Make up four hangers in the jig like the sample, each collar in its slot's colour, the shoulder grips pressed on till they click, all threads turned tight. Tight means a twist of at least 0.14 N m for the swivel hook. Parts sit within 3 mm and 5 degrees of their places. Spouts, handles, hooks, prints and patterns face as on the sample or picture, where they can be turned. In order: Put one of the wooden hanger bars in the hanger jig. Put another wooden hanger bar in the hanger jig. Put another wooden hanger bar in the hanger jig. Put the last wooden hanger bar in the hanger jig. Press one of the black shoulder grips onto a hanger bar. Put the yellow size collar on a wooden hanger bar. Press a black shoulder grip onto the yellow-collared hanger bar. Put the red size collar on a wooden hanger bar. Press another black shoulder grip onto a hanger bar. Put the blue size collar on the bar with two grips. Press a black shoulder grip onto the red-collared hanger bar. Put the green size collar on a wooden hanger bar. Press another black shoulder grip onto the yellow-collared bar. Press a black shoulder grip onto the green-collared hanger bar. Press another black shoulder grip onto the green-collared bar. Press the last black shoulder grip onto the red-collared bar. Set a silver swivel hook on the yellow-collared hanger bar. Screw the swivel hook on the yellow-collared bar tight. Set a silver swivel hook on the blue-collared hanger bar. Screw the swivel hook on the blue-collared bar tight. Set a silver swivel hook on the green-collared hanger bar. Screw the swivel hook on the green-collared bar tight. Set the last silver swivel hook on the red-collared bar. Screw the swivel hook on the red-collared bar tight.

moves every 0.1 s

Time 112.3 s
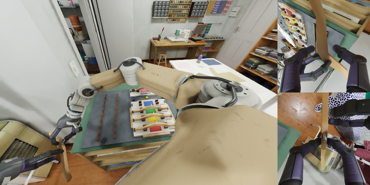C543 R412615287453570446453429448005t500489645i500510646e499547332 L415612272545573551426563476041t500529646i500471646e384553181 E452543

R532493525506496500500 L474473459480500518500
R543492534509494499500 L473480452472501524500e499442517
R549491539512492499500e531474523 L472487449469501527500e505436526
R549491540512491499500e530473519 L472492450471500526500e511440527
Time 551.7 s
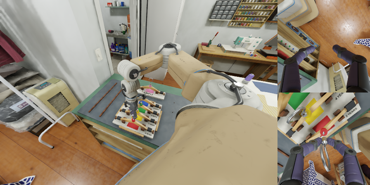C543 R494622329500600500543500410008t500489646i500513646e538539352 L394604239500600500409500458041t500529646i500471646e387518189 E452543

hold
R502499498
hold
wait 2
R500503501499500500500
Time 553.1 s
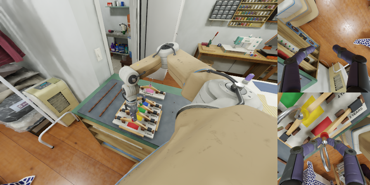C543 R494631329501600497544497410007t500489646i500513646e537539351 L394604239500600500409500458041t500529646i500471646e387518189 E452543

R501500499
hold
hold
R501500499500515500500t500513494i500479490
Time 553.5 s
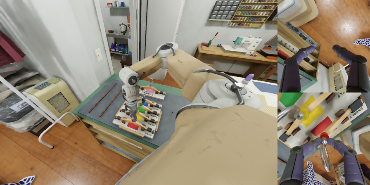C543 R494632329501600497542497409007t500489646i500513646e536539351 L394604239500600500409500458041t500529646i500471646e387518190 E452543

R501500499500531500500t500523488i500465479
R501499499500543500500t500531480i500456467e501500501
R501499499500548500500i500456467e500496501
R501499499500551500500
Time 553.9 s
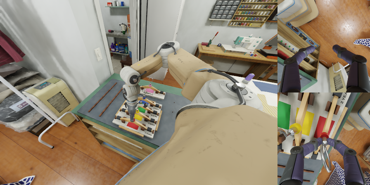C543 R494631329499600497482497402006t500491645i500513646e537538352 L394603239500600500409500458041t500529646i500471646e387518189 E452543

R501499499500551500500
R501499498500550500500
R501499498500550500500e500503500
R501499499500551500500
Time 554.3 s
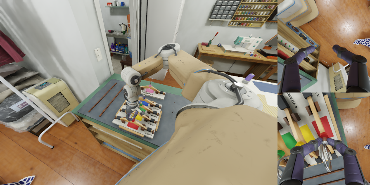C543 R494631329498600498421497439006t500491645i500513646e539540352 L394604239500600500409500458041t500529646i500471646e387518189 E452543

R501499499500551500500e496496500
R500499499500551500500
R500499499500552500500e494496500
R500499499500551500500
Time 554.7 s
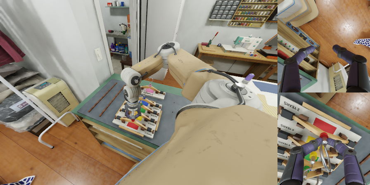C543 R494631329497600500400497506006t500491645i500513646e538539352 L394603240500600500409500458041t500529646i500471646e387518190 E452543

R500499499500551500500
R500499499500547500500
R500499499500539500500
R500499499500524500500
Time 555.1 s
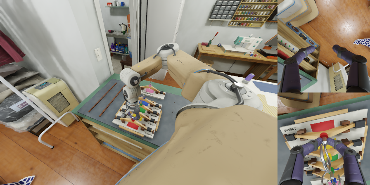C543 R494631329498600502421498562006t500491645i500513646e537540352 L394603240500600500409500458041t500529646i500471646e387518190 E452543

hold
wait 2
R500498499t500516492i500474487
Rt500499500i500499500
R500497499t500498500i500502500e496493500
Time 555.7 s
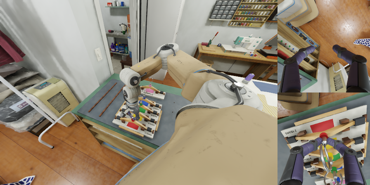C543 R494631329498600502423498564008t500489645i500513646e537540352 L394603240500600500409500458041t500529646i500471646e387518189 E452543

R501496499501498500500t500497500i500504500e496489498
R501497499500483500500t500497500i500504500e497491499
R501498499500467500500
R501499499500454500500t500498500i500501500
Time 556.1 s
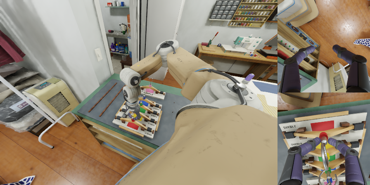C543 R494631329498600502411498546016t500485646i500517646e536537351 L394604239500600500409500458041t500529646i500471646e387518189 E452543

R501498499500446500500t500497500e502496501
R501499499500443500500
R501499500500443500500t500498500i500501500
R500499499500443500500
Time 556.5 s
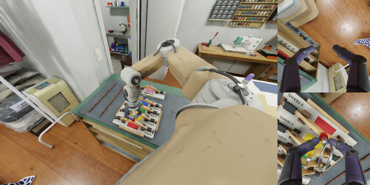C543 R494631329497600500405497469019t500482646i500518646e537536351 L394603239500600500409500458041t500529646i500471646e387518189 E452543

R500498499500443500500
R501498499500442500500
R501499499500443500500
R501499499500443500500e496495500
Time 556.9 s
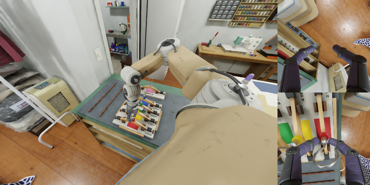C543 R494630329499600497457497410020t500482646i500518646e537535351 L394603239500600500409500458041t500529646i500471646e387518189 E452543

R500499499500443500500
R500498499500442501500
R500499499500442501500e493494498
R501498499500443500500
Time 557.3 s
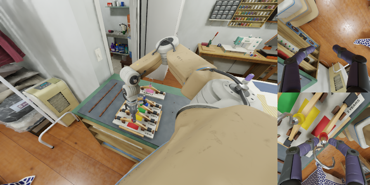C543 R494631329500600497536497407020t500482646i500518646e535533351 L394604239500600500409500458041t500529646i500471646e387518189 E452543

R501498499501443500500
R501499499500443500500
R500499499500443500500
R500498499500443500500e491493497
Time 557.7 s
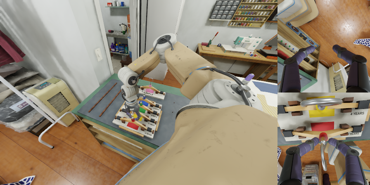C543 R494631329503600498593497463020t500482646i500518646e532531350 L394604239500600500409500458041t500529646i500471646e387518189 E452543

R501498499500444501500
R501499499500444501500
R501499498500442500500
R501499498500443500500e498506500
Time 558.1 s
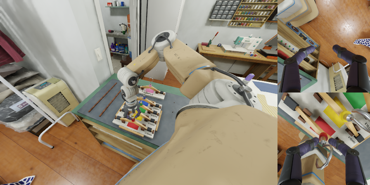C543 R494630329503600500591497542020t500482646i500518646e530529349 L394603239500600500409500458041t500529646i500471646e387518189 E452543

R501499499500443500500
R501499499500442500500
R501498499500444501500
R501498499500449501500
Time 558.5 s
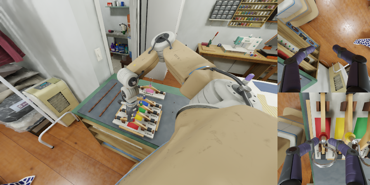C543 R494630329502600502532497595020t500482646i500518646e531530350 L394603239500600500409500458041t500529646i500471646e387518189 E452543

R501499499500457500500
R501499499500473500500
hold
hold
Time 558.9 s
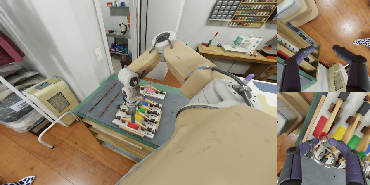C543 R494630329500600502491498600020t500482646i500518646e531529350 L394603239500600500409500458041t500529646i500471646e387518189 E452543

hold
R500499499499499500500t500504500i500496500
R499499499498498500500
R500499499498498500500t500504500i500496500
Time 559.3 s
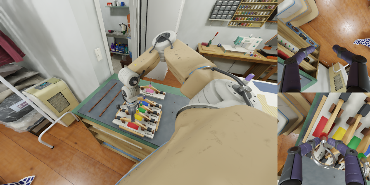C543 R494631329500600501490499599014t500485646i500515646e532529350 L394603239500600500409500458041t500529646i500471646e387518189 E452543

R501500499t500504500i500496500
Rt500504500i500496500
R500500499t500499500i500499500
Rt500511495i500482492
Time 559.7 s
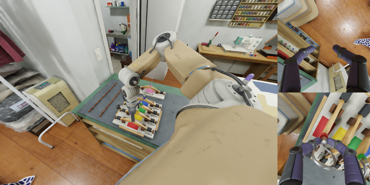C543 R493631329500600500489500599010t500486646i500513646e532530350 L394603239500600500409500458041t500529646i500471646e387518189 E452543

R501500499500503500500t500524487i500465479
R501499499500517500500t500532480i500457468
R501499499500532500500i500458469
R500498499500545500500i500457469e499502500
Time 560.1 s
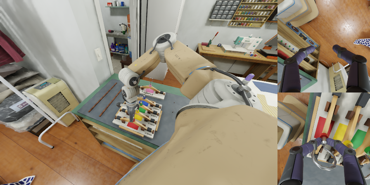C543 R494631329500600500520500598006t500489645i500512645e532531350 L394603239500600500409500458041t500529646i500471646e387518189 E452543

R500498499501553500500
R500498499501556500500i500457468
R501499498500555500500
R501499499500556501500
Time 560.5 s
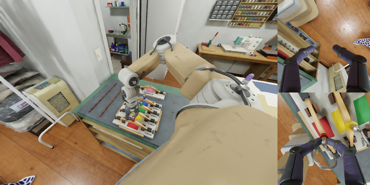C543 R493631329501600500583500555006t500489645i500512645e533533350 L394604239500600500409500458041t500529646i500471646e387518189 E452543

R501499499500556501500e501503500
R501498499500556500500
R500498499500555500500
R500499499500556500500
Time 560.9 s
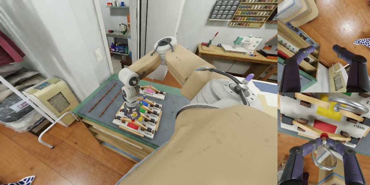C543 R493631329500600500598500479006t500489645i500512645e534534351 L394604239500600500409500458041t500529646i500471646e387518189 E452543

R501499499501556500500
R501499499501557500500e499503500
R500498499500555500500
R500498499500556500500
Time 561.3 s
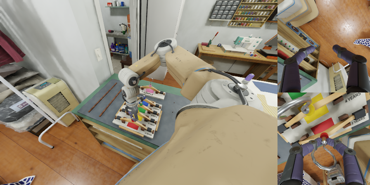C543 R493631329500600500553500415006t500489645i500512645e534536351 L394604239500600500409500458041t500529646i500471646e387518189 E452543

R501498500500557500500
R502499500500556500500
R501499499500556500500e500502501
R501499499501556500500
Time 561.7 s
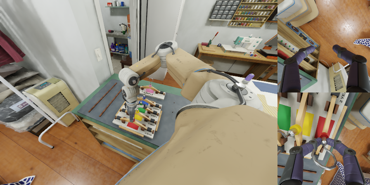C543 R493632329500600500476500403006t500489645i500512645e535538351 L394604239500600500409500458041t500529646i500471646e387518189 E452543

R501498499501556500500
R501498499500556500500e500502500 Le500501501
R501499499500555500500e497495500
R501499499500557500500
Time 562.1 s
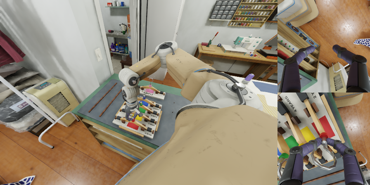C543 R494632329500600500414500449006t500489645i500512645e535538351 L394604239500600500409500458041t500529646i500471646e387519189 E452543

R500498499501557500500
R501499499501555500500e498503500
R501499499500555500500
R500498498500550500500
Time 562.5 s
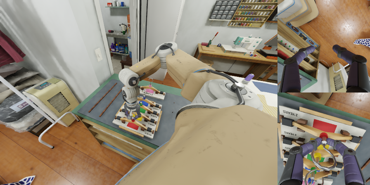C543 R494632329500600500403500525006t500489645i500512645e535539351 L394604239500600500409500458041t500529646i500471646e387518190 E452543

R500498498500543500500
R501499499500526500500
R501499499500510500500
hold
